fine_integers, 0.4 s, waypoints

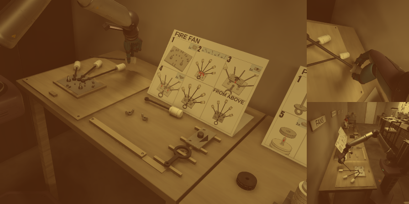R 671 -60 103, 1 -4 -100, 80 60 -2, 26, tips 16 24 124, 24 66 126, 7 66 125, -10 42 56, -22 42 51. Base. Camera -189 -895 612, 67 52 -53, 65 -76 7
67110,-6019,10255,13901,27932,-477,2650,1569,2438,12447,2391,6578,12587,684,6598,12515,-1000,4247,5607,-2176,4162,5076,0,0,0

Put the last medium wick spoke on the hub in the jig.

61687,-8085,7735,7426,30625,-193,1173,1698,4228,11954,2280,5580,12287,562,5779,12251,-1046,4216,5565,-2135,4162,5061,-15,-39,-2
